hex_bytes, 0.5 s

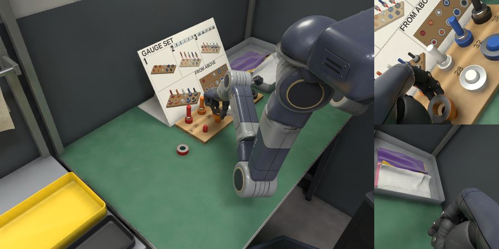R 572 511 1031, -3 100 8, -31 -9 94, 0, tips 21 44 80, 17 48 124, 6 43 74, -10 40 66, -22 39 60. L 116 700 891, -1 100 2, 40 2 -92, 37, tips 16 -20 124, 24 -71 125, 6 -72 125, -10 -42 56, -22 -42 51. Base. Camera 1602, 0 65 76, 100 0 0

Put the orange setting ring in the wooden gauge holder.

800800800800800800FFF8008008008008008008008008008008008008008008008098048677E37F4800C5B800800800800800800800800800800800800800800800800800800
